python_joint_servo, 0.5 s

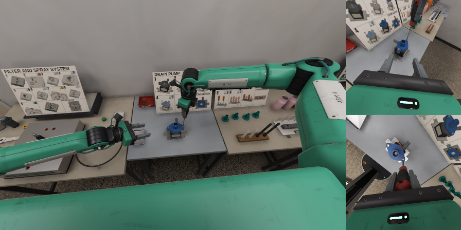R joints 88 34 -101 107 -96 78 20, 538 -113 1097, 1 1 -100, 81 -58 0, 33. L joints 53 62 -89 127 -140 17 20, 460 103 1071, 38 -78 -50, -89 -45 2, 55. Torso joints 836. Base. Head -5 53. Camera 129 -6 1619, 60 -6 -80, -9 -100 0
right.servo_j([1.536, 0.596, -1.764, 1.872, -1.674, 1.364, 0.341])
right.gripper.move(0.033)
left.servo_j([0.932, 1.077, -1.552, 2.223, -2.447, 0.298, 0.347])
left.gripper.move(0.055)
torso.move(0.836)
base.move(0.000, 0.000, 0.000)
head.move(-0.094, 0.920)

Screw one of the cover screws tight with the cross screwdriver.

right.servo_j([1.511, 0.592, -1.742, 1.871, -1.687, 1.379, 1.457])
right.gripper.move(0.000)
left.servo_j([0.933, 1.076, -1.554, 2.219, -2.446, 0.296, 0.346])
head.move(-0.097, 0.918)
